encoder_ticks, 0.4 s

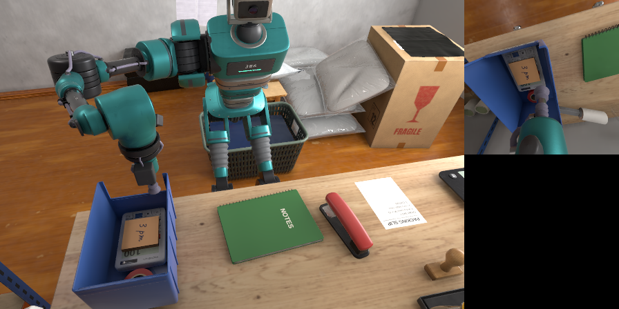R joints 138 57 -97 82 -83 95 -155, 496 -279 143, 4 1 -100, 0 100 1, 40. Torso joints 333. Camera 892 -183 574, -73 12 -67, 17 98 -2
3614,2692,945,2985,1109,3135,290,40,333

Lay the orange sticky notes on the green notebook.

3514,2735,926,2928,1061,3026,187,40,334
